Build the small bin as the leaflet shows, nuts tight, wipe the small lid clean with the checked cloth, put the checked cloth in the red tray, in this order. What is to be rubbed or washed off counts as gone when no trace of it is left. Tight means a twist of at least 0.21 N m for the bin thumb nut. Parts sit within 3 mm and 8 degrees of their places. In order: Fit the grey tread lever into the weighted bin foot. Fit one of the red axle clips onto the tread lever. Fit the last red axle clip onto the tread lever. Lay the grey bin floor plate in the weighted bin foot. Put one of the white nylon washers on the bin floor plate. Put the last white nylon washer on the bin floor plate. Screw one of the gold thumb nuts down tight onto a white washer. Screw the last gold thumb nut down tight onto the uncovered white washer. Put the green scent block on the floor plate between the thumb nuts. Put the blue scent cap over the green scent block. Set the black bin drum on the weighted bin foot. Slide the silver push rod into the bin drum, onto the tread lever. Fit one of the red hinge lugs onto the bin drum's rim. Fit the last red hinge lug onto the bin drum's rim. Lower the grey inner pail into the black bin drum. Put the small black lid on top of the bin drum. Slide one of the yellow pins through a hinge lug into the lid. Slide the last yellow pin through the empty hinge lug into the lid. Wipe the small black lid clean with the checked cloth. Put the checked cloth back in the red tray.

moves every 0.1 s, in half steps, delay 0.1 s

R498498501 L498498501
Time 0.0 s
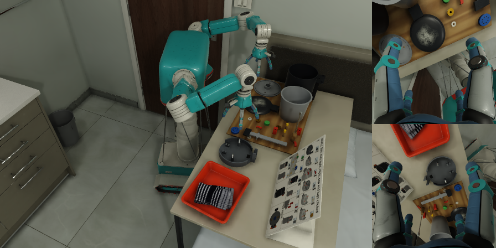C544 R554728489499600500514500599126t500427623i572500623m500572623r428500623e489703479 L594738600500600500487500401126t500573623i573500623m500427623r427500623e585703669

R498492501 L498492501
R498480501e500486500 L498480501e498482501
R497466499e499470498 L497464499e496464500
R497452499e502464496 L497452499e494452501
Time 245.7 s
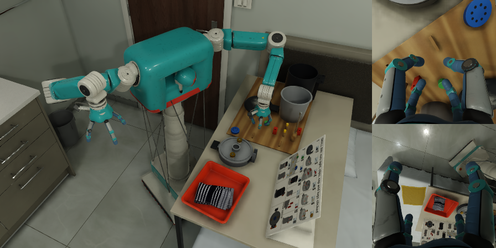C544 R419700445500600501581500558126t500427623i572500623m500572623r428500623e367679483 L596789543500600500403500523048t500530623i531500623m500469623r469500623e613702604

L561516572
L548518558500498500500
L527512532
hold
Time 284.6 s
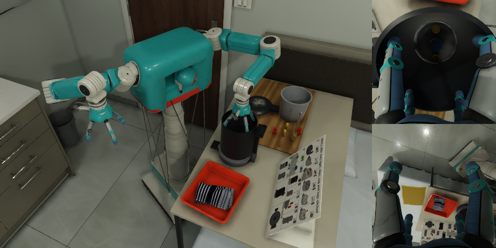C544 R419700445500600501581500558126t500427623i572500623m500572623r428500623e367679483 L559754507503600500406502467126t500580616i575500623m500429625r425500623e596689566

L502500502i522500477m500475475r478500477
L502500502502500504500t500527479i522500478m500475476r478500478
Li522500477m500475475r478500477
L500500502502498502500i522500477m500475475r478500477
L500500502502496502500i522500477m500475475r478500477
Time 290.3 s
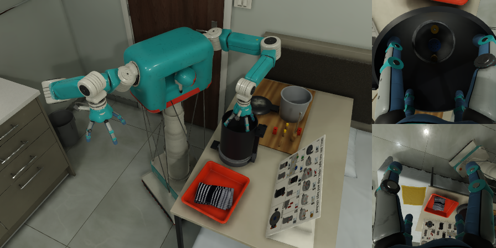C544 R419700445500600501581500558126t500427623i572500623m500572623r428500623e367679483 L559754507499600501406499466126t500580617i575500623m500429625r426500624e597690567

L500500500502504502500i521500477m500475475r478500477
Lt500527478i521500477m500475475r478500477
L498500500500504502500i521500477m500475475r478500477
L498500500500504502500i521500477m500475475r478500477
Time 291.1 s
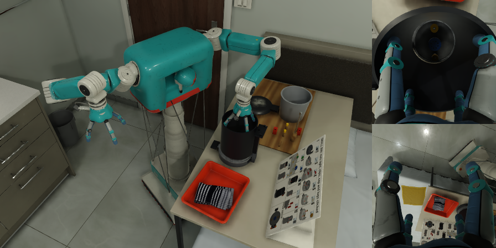C544 R419700445500600501581500558126t500427623i572500623m500572623r428500623e367679483 L560754507500600502405500470126t500580617i575500623m500429625r426500624e597690567

Lt500527478i521500477m500475475r478500477
L498502500500498504500t500527479i521500478m500475476r478500477
Li521500478m500475476r478500477
L500506500i521500477m500475475r478500477
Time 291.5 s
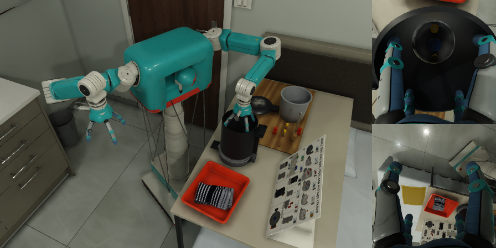C544 R419700445500600501581500558126t500427623i572500623m500572623r428500623e367679483 L560754507499600502405500468126t500580617i575500623m500429625r426500624e597690567

L500508500i521500477m500475475r478500477
Lt500527477i521500477m500474475r478500477
Li521500477m500474475r478500477
Lt500527477i521500478m500475476r478500477
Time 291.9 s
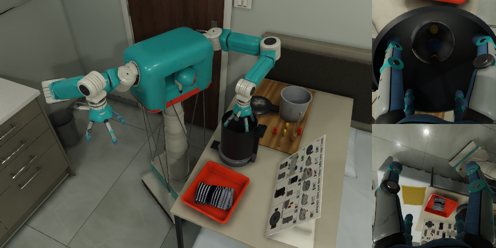C544 R419700445500600501581500558126t500427623i572500623m500572623r428500623e367679483 L559755507499600501405499468126t500581618i575500623m500429625r426500624e597691567

Li521500478m500475476r478500477
Li521500478m500475476r478500477
L500494502502498504500i521500478m500475476r478500477
L500484502505496506500i521500477m500475475r478500477
L498482502505496506500t500527478i521500478m500475476r478500477
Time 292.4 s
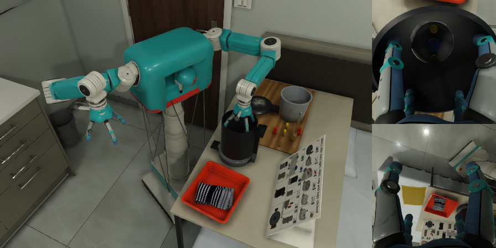C544 R419700445500600501581500558126t500427623i572500623m500572623r428500623e367679483 L560755507498600502406498467126t500581617i576500623m500429625r426500624e597691567

Li521500477m500475475r478500477
L498492500t500526479i521500478m500475476r478500477
Li521500478m500475476r478500477
Lt500525479i521500477m500475475r478500477
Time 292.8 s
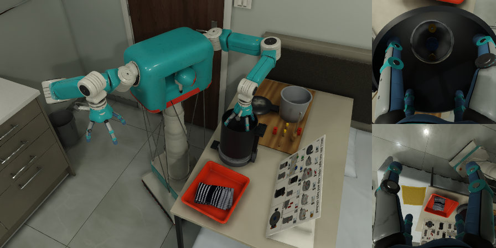C544 R419700445500600501581500558126t500427623i572500623m500572623r428500623e367679483 L559754507496600504406497466126t500581617i575500623m500429625r426500624e597691567

L498494500498502500500t500525480i521500478m500474476r478500477
L500492500i521500478m500475476r478500477
L500496500498502500500i521500478m500475476r478500477
L500502500i521500478m500475476r478500477
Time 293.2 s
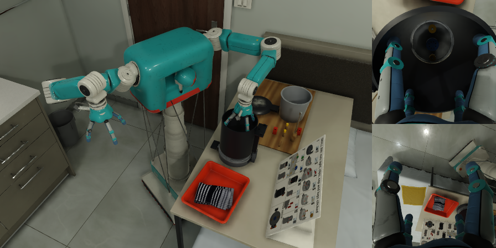C544 R419700445500600501581500558126t500427623i572500623m500572623r428500623e367679483 L560753507495600503406497467126t500581617i575500623m500429625r426500624e597691567

L498506502i521500478m500475476r478500477
L498506502i521500478m500475476r478500477
L500504502i521500478m500475476r478500477
L500504500i521500478m500475476r478500477
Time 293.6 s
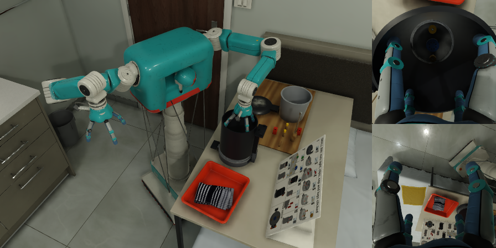C544 R419700445500600501581500558126t500427623i572500623m500572623r428500623e367679483 L559755507496600503406497467126t500581617i575500623m500429625r426500624e597691567

Li521500478m500475476r478500477
Li521500478m500475476r478500477
Li521500478m500475476r478500477
L502502502i521500478m500475476r478500477
L502500504502502502500t500525480i521500478m500475476r478500477
Li521500478m500475476r478500477
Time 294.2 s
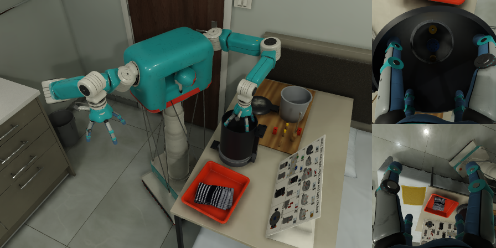C544 R419700445500600501581500558126t500427623i572500623m500572623r428500623e367679483 L559755507496600502406497467126t500581617i575500623m500429625r426500624e597691567

L502500502502498502500i521500478m500475476r478500477
Li521500478m500475476r478500477
L502500502502496502500i521500478m500475476r478500477
Li521500478m500475476r478500477
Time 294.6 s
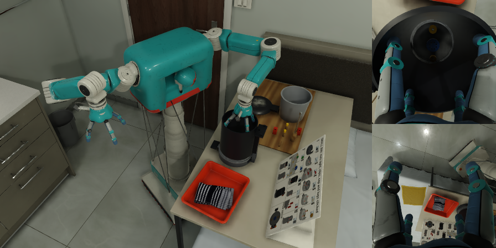C544 R419700445500600501581500558126t500427623i572500623m500572623r428500623e367679483 L560755507496600503406497467126t500581617i575500623m500429625r426500624e597691567

Li521500478m500475476r478500477
L500500504504496500500i521500478m500475476r478500477
Li521500478m500475476r478500477
L498500502502498502500i521500477m500475475r478500477
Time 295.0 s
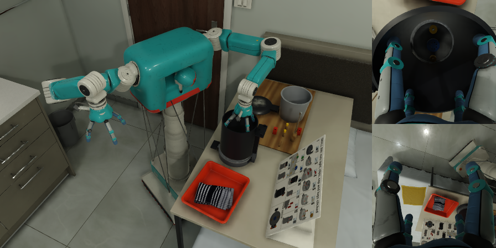C544 R419700445500600501581500558126t500427623i572500623m500572623r428500623e367679483 L560755507496600503406497465126t500581617i575500623m500429625r426500624e597691567

Li521500477m500474475r478500477
L500494502500502500500i521500477m500474475r478500477
Li521500477m500474475r478500477
L498494500500502500500i521500477m500474475r478500477
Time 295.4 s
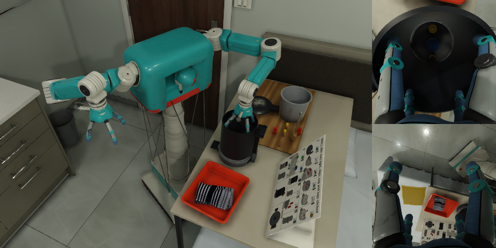C544 R419700445500600501581500558126t500427623i572500623m500572623r428500623e367679483 L560756507495600503406496465126t500581617i575500623m500429625r426500624e598692567

L498494500500504500500i521500477m500474475r478500477
Li521500477m500475475r478500477
L498494500500504500500i521500477m500475475r478500477
L498496500500504500500t500525481i521500478m500475476r478500477
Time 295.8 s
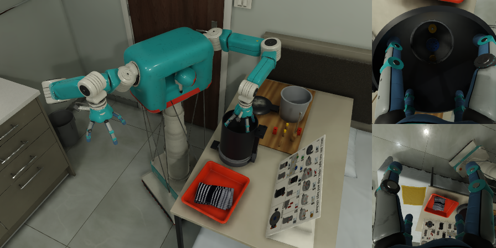C544 R419700445500600501581500558126t500427623i572500623m500572623r428500623e367679483 L560755507495600504406496467126t500581617i575500623m500429625r426500624e598692567

L498496500500504500500i521500478m500475476r478500477
L498494500498504500500i521500477m500475475r478500477
L498494500498506500500i521500478m500474476r478500477
Li521500478m500475476r478500477
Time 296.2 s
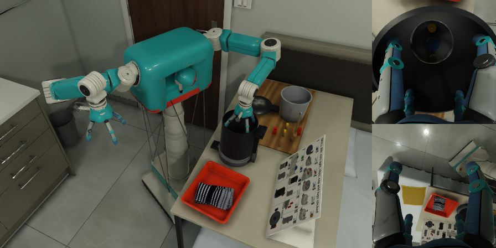C544 R419700445500600501581500558126t500427623i572500623m500572623r428500623e367679483 L560756507495600505405497469126t500581618i575500623m500429625r426500624e597692566

Li521500477m500475475r478500477
L498496498496500500500i521500477m500475475r478500477
L498496500496498500500i521500477m500475475r478500477
Lt500525479i521500477m500475475r478500477
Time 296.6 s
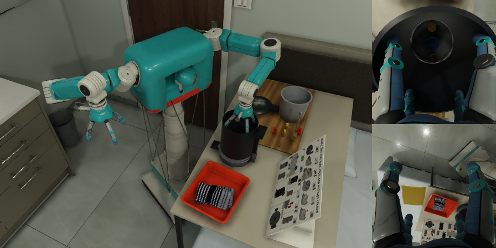C544 R419700445500600501581500558126t500427623i572500623m500572623r428500623e367679483 L560756507496600505405497470126t500581618i575500623m500429625r426500624e597692566

L498496500498498500500i521500477m500474475r478500477
L498496500498498500500i521500477m500475475r478500477
L498496500498498500500i521500477m500475475r478500477
L498498502i521500477m500475475r478500477
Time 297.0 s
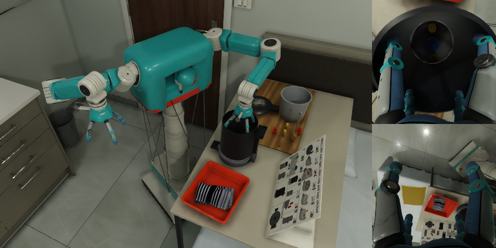C544 R419700445500600501581500558126t500427623i572500623m500572623r428500623e367679483 L560756507495600505405497468126t500581617i575500623m500429625r426500624e597692566

L500500502t500526479i521500477m500475475r478500477
L500500502i521500478m500475476r478500477
Li521500478m500475476r478500477
Li521500477m500474475r478500477
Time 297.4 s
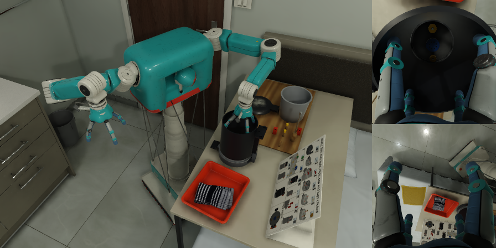C544 R419700445500600501581500558126t500427623i572500623m500572623r428500623e367679483 L560756507495600504405497468126t500581617i575500623m500429625r426500624e597693566

Lt500526478i521500477m500474475r478500477
Li521500478m500474476r478500477
L498498500t500527478i521500478m500474476r478500477
L496504500500498498500t500527478i521500478m500475476r478500477
L494510501i521500477m500474475r478500477
L494510503i521500477m500474475r478500477
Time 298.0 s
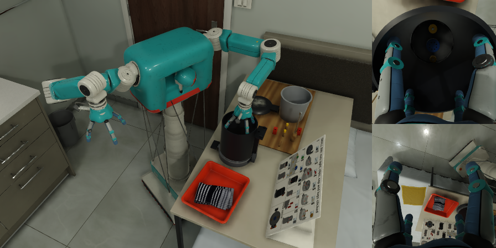C544 R419700445500600501581500558126t500427623i572500623m500572623r428500623e367679483 L560758506496600504406498467126t500581619i575500623m500429625r426500624e597693566

L496508502i521500478m500474476r478500477
Li521500478m500474476r478500477
Lt500526477i521500477m500474475r478500477
Lt500526478i521500478m500474476r478500477
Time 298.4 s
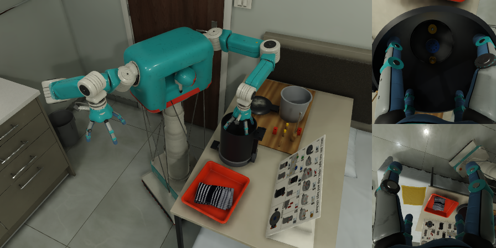C544 R419700445500600501581500558126t500427623i572500623m500572623r428500623e367679483 L559759507496600504406498467126t500581617i575500623m500429625r426500624e597694566

Lt500525478i521500477m500474475r478500477
Lt500521484i518500482m500478480r481500481
Lt500500502i497500497m500498495r502500497
Lt500497504i495500499m500501497r504500499
Lt500493505i494500500m500501498r505500499
Lt500491504i498500501m500502500r503500501
Lt500480506i473500505m500527504r528500504
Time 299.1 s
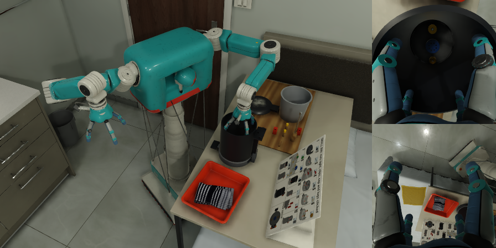C544 R419700445500600501581500558126t500427623i572500623m500572623r428500623e367679483 L559760507496600504406498467126t500578620i571500622m500430623r429500623e597694566

Lt500468506i451500501m500548500r549500500
Lt500499500i502500499m500496499r497500499
hold
hold
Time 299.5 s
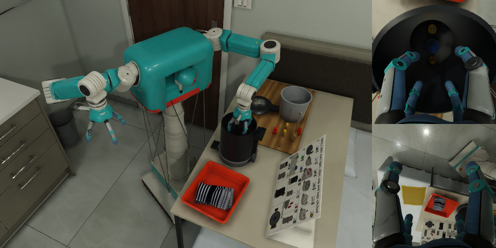C544 R419700445500600501581500558126t500427623i572500623m500572623r428500623e367679483 L559760507496600504406498467080t500554627i540500627m500460626r460500626e597694566

hold
L500482502
L500460502
L498444502
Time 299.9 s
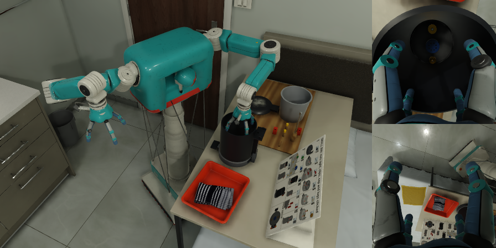C544 R419700445500600501581500558126t500427623i572500623m500572623r428500623e367679483 L559758507496600504406498467124t500569623i568500624m500432624r432500624e597694566

L498440502i501500500
L500454500r499500500
L500478500
hold
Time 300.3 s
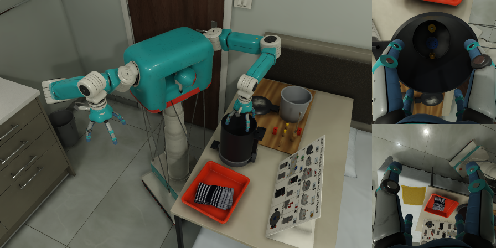C544 R419700445500600501581500558126t500427623i572500623m500572623r428500623e367679483 L559748507496600504406498467124t500570623i569500623m500431623r431500623e597688567

hold
L502496504t500499500
L525488508t500490500i491500500m500509500r509500500
L554480515498500498500t500487500i488500500m500511500r512500500
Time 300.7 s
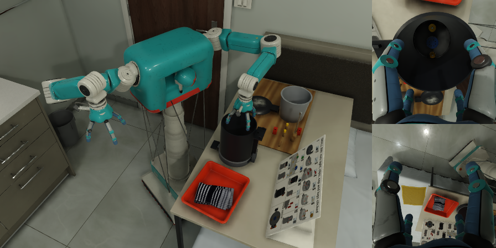C544 R419700445500600501581500558126t500427623i572500623m500572623r428500623e367679483 L560747507496600504406498467124t500569623i569500623m500432623r431500623e597688567

L578480521t500489500i489500500m500511500r511500500
L593484525498502498500t500493500i490500499m500510499r510500499e529488551
L599488527t500495500i489500500m500511500r511500500
L601488526t500496500i489500500m500511500r511500500
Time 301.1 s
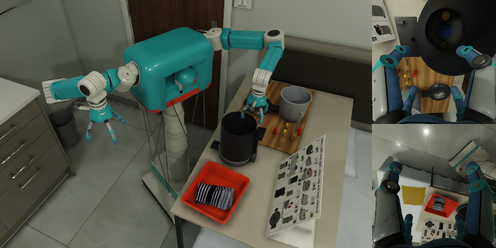C544 R419700445500600501581500558126t500427623i572500623m500572623r428500623e367679483 L578743511497600503405498468096t500555623i555500623m500446623r445500623e602686576

L601492528500500498500t500495500i488500500m500512500r512500500
L601494528t500493500i488500500m500512500r512500500
L599496527498500498500t500492500i488500500m500512500r512500500
L599496527t500491500i488500500m500512500r512500500
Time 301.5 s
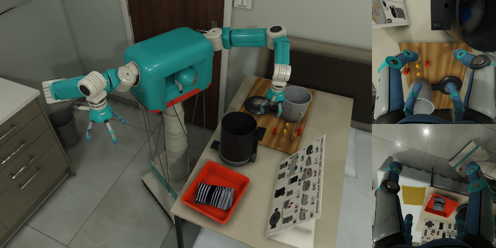C544 R419700445500600501581500558126t500427623i572500623m500572623r428500623e367679483 L600742517498600502405499468076t500549623i541500623m500459623r459500623e607686587

L599498527498500498500t500492500i488500500m500512500r512500500
L599498527t500488500i489500500m500507500r511500500
L599502527500502496500t500488500i494500500m500506500r506500500
L597504527t500488500i496500500m500504500r504500500
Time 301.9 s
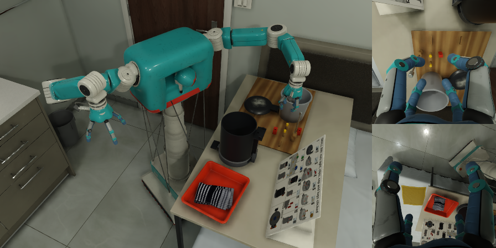C544 R419700445500600501581500558126t500427623i572500623m500572623r428500623e367679483 L621742523498600501405499468053t500537623i528500623m500471623r471500623e610688593

L584510522t500497499i493500498m500508498r507500498
L566514518498500498500t500487495i478500490m500523490r522500490
L535510511t500498499i497500499m500503499r503500499
L511502505t500488497i488500495m500512495r512500495
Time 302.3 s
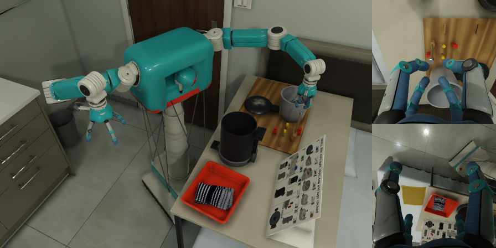C544 R419700445500600501581500558126t500427623i572500623m500572623r428500623e367679483 L638745527500600500405500469027t500525621i516500619m500484619r484500619e610691594

L500498502t500502503i512500505m500488505r488500505
hold
L500500500m500489504r489500504
L500514496
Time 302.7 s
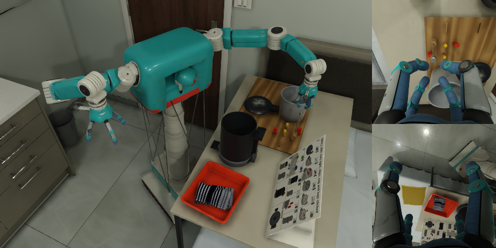C544 R419700445500600501581500558126t500427623i572500623m500572623r428500623e367679483 L639745528500600500405500469033t500524623i522500623m500477623r477500623e611691594

L501530494t500501500
L502538496
L500536498
L498528502
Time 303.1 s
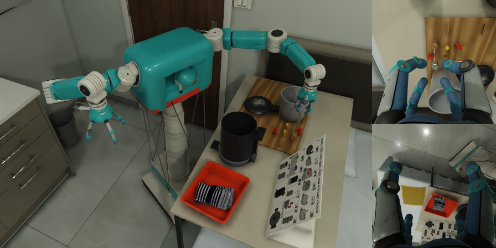C544 R419700445500600501581500558126t500427623i572500623m500572623r428500623e367679483 L639752526500600500405500469037t500526623i526500623m500475623r475500623e610694592

L498520502
L498510502
hold
L500498500
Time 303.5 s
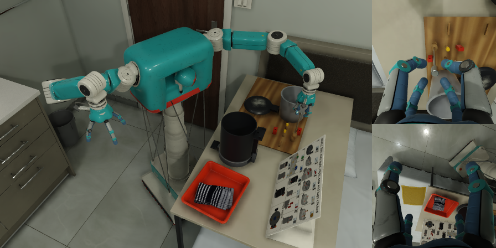C544 R419700445500600501581500558126t500427623i572500623m500572623r428500623e367679483 L639757526500600500405500469038t500526623i526500623m500475623r475500623e611696592

Lt500496500i495500500m500504500r504500500
Lt500495500m500505500r505500500
Lt500495500i494500500m500505500r505500500
Lt500495500i494500500m500505500r505500500
Lt500495500i494500500m500505500r505500500
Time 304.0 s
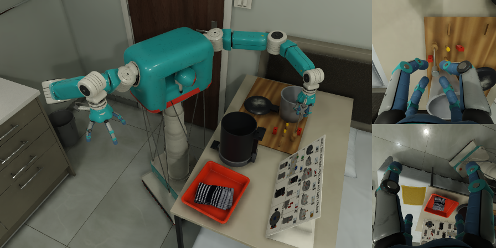C544 R419700445500600501581500558126t500427623i572500623m500572623r428500623e367679483 L639757526500600500405500469029t500521623i521500623m500478623r478500623e611696592

Lt500495500i494500500m500505500r505500500
Lt500495500i494500500m500506500r505500500
Lt500495500i494500500m500506500r505500500
Lt500495500i494500500m500506500r506500500
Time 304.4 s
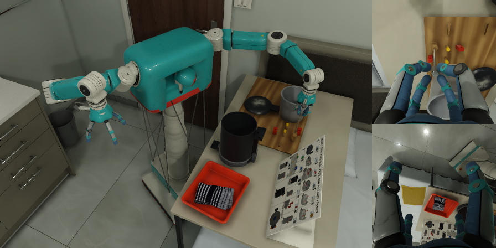C544 R419700445500600501581500558126t500427623i572500623m500572623r428500623e367679483 L639757526500600500405500469018t500515623i515500624m500484623r484500623e611696592

Lt500495500i494500500m500506500r506500500
Lt500499500i493500500r502500500
Lt500495497i491500495m500508495r508500495
Lt500490494i484500490m500515491r515500491
